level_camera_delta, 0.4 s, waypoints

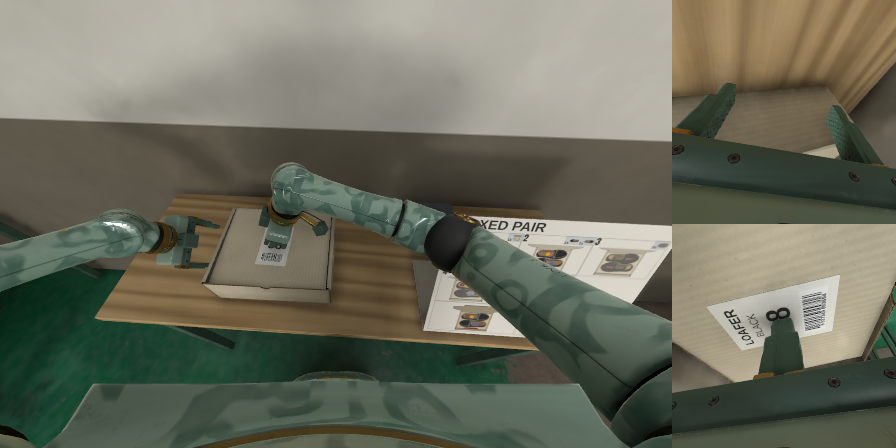R -156 482 301, -38 93 1, -5 -1 -100, 0. L -342 529 319, 31 87 39, 3 -42 91, 96. Base. Head 0 53. Camera 1376, 0 80 60, 100 0 0

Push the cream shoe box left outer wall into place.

R499500467500500500500 L500499499500500500500 B500500500
